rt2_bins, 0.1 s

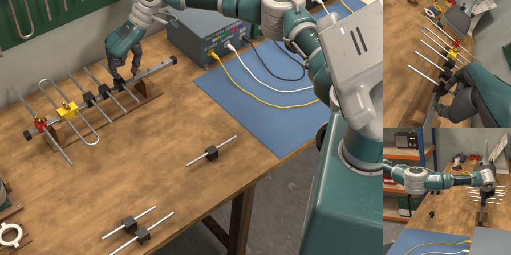R 619 -385 105, 4 4 -100, 60 80 5, 18, tips 16 23 124, 15 68 124, 6 44 74, -10 40 66, -21 39 60. Base. Camera 145 559 1086, 19 -63 -76, -96 -30 0

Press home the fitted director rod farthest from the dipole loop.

0 129 128 134 128 128 128 246 128 132 127 128 124 127 128 128 127 128 128 127 128 128 127 128 128 128
